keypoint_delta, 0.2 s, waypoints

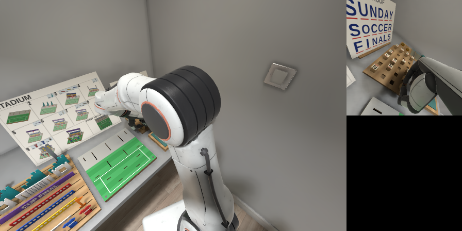R -166 611 541, 0 100 -1, 69 0 72, 2, tips 24 49 155, 26 83 156, 9 61 105, -14 57 93, -30 56 84. Camera 636, 0 70 72, 100 0 0

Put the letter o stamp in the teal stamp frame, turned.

R500500500503501503497501497t501506498i501496498m500500496r500500496l501500496
